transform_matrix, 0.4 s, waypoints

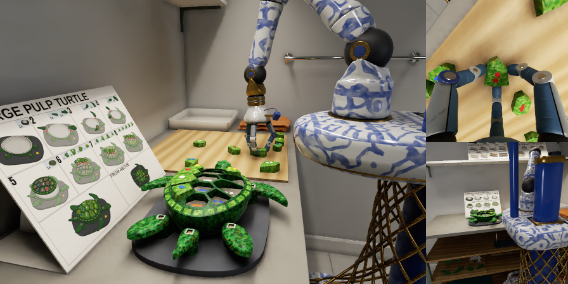R 337 -110 834, -9 12 -99, 95 32 -4, 39, tips 0 -28 147, 24 14 147, -23 13 147. Base. Camera 272 847 1149, 22 -93 -29, -97 -23 -1
matrix: -0.311 0.946 -0.087 0.337 0.940 0.320 0.120 -0.110 0.141 -0.044 -0.989 0.834; gripper: 0.039; thumb: 0.000 -0.028 0.147; index: 0.024 0.014 0.147; middle: -0.023 0.013 0.147
base: 0.000 0.000 0.000

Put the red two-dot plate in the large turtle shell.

matrix: -0.321 0.943 -0.087 0.337 0.937 0.330 0.119 -0.110 0.141 -0.043 -0.989 0.834; gripper: 0.019; thumb: 0.000 -0.022 0.144; index: 0.015 0.009 0.143; middle: -0.014 0.008 0.143
base: 0.000 0.001 0.000
